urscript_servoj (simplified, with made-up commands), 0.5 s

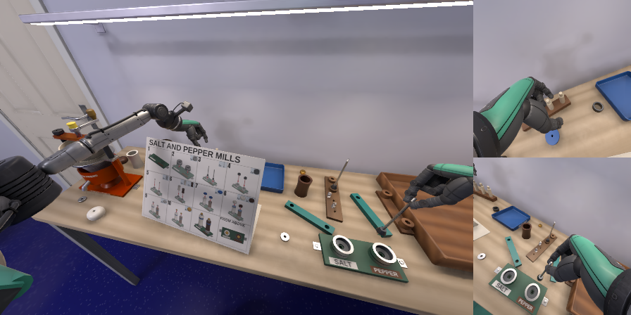R joints 110 97 -100 120 98 -54 19, 432 -319 201, -5 33 -94, 99 15 0, 0, tips 16 38 124, 16 54 125, 7 45 63, -10 43 56, -22 42 50. L joints 74 55 -64 76 84 -53 24, 640 288 153, 0 -39 -92, -100 -1 0, 31, tips 15 -15 125, 15 -78 126, 6 -44 74, -10 -40 66, -21 -39 60. Torso joints 287. Base. Camera 123 20 506, 77 19 -61, 22 -98 -2
right: servoj([1.9174, 1.6906, -1.7519, 2.0920, 1.7172, -0.9511, 0.3270])
right: rq_move(255)
right: set_thumb([0.016, 0.038, 0.124])
right: set_index([0.016, 0.054, 0.125])
right: set_middle([0.007, 0.045, 0.063])
right: set_ring([-0.010, 0.043, 0.056])
right: set_little([-0.022, 0.042, 0.050])
left: servoj([1.2837, 0.9652, -1.1122, 1.3245, 1.4737, -0.9319, 0.4108])
left: rq_move(174)
left: set_thumb([0.015, -0.015, 0.125])
left: set_index([0.015, -0.078, 0.126])
left: set_middle([0.006, -0.044, 0.074])
left: set_ring([-0.010, -0.040, 0.066])
left: set_little([-0.021, -0.039, 0.060])
set_torso([0.287])
set_base([0.000, 0.000, 0.0000])

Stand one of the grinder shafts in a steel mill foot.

right: servoj([1.9718, 1.8148, -1.8074, 2.1925, 1.7226, -0.9811, 0.2840])
right: set_thumb([0.018, 0.049, 0.121])
right: set_index([0.018, 0.044, 0.122])
right: set_middle([0.007, 0.044, 0.063])
right: set_little([-0.021, 0.042, 0.051])
left: servoj([1.2867, 0.9669, -1.1114, 1.3275, 1.4726, -0.9345, 0.4131])
left: set_index([0.015, -0.077, 0.126])
left: set_ring([-0.010, -0.040, 0.067])
set_torso([0.286])
set_base([0.000, 0.000, 0.0002])
